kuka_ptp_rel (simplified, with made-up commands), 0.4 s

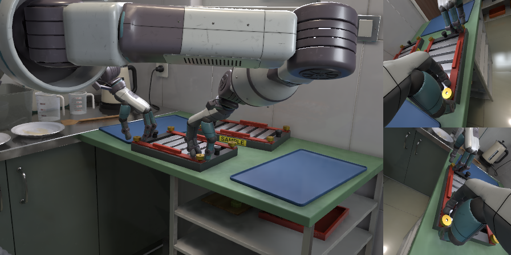R joints 120 57 -113 119 102 -38 -36, 565 -125 58, 0 -1 -100, 7 100 0, 35, tips 22 30 153, 30 86 155, 6 86 154. L joints 104 68 -99 132 59 -43 21, 532 161 56, -1 1 -100, -62 78 1, 36, tips 21 -30 153, 30 -86 155, 6 -86 154. Torso joints 435. Base. Camera -315 -945 477, 69 67 -27, 71 -71 2

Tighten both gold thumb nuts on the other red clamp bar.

R: PTP_REL {A1 -6.05, A2 -5.36, A3 8.66, A4 -8.18, A5 12.64, A6 -19.73, A7 -32.89}
R: GRIP(35.4)
L: PTP_REL {A1 -7.38, A2 -3.45, A3 5.76, A4 5.73, A5 -21.55, A6 -21.16, A7 40.36}
L: GRIP(35.2)
